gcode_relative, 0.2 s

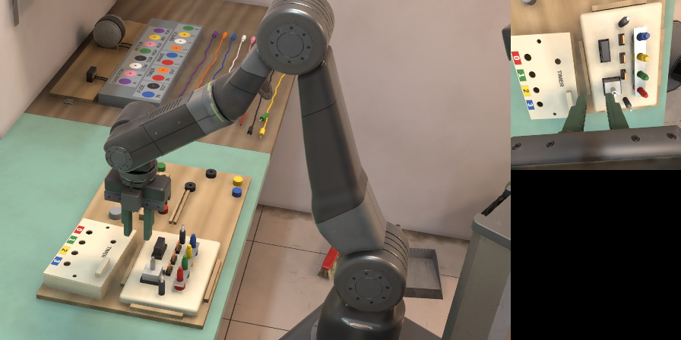R 473 146 129, 0 -1 -100, -89 -46 0, 27. Base. Camera -423 990 1107, 50 -66 -56, -76 -64 8

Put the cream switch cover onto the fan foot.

G91 G1 X27.7 Y29.8 Z-18.6 A0.3 B0.2 C-1.5 S27.3
